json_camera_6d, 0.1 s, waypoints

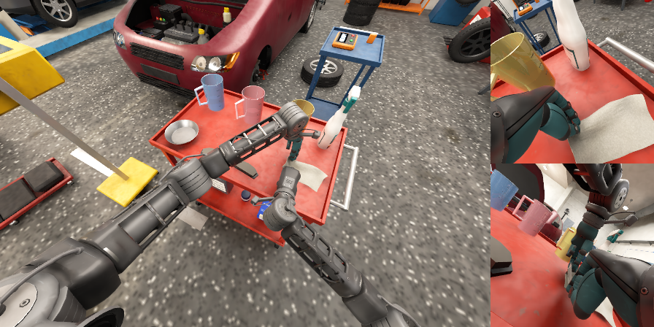R 160 52 649, 22 6 97, 35 -94 -2, 0, tips 21 45 80, 17 48 124, 6 44 75, -10 40 67. L 198 -27 683, -4 82 58, -46 50 -74, 0, tips 17 -40 124, 24 -51 125, 6 -51 125, -10 -41 62. Camera 1444, 0 -54 -84
{"right": {"position": [0.160, 0.052, 0.649], "rotation": [-0.912, -0.342, 0.224, 0.346, -0.938, -0.023], "gripper": 0.000, "thumb": [0.021, 0.045, 0.080], "index": [0.017, 0.048, 0.124], "middle": [0.006, 0.044, 0.075], "ring": [-0.010, 0.040, 0.067]}, "left": {"position": [0.198, -0.027, 0.683], "rotation": [0.888, 0.292, -0.357, -0.459, 0.497, -0.736], "gripper": 0.000, "thumb": [0.017, -0.040, 0.124], "index": [0.024, -0.051, 0.125], "middle": [0.006, -0.051, 0.125], "ring": [-0.010, -0.041, 0.062]}}

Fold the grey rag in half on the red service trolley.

{"right": {"position": [0.163, 0.049, 0.652], "rotation": [-0.912, -0.342, 0.225, 0.347, -0.938, -0.022], "gripper": 0.000, "thumb": [0.022, 0.044, 0.080], "index": [0.017, 0.048, 0.125], "middle": [0.006, 0.044, 0.074], "ring": [-0.010, 0.040, 0.067]}, "left": {"position": [0.198, -0.027, 0.682], "rotation": [0.888, 0.292, -0.357, -0.459, 0.497, -0.736], "gripper": 0.000, "thumb": [0.015, -0.042, 0.124], "index": [0.023, -0.050, 0.125], "middle": [0.007, -0.051, 0.125], "ring": [-0.010, -0.041, 0.062]}}
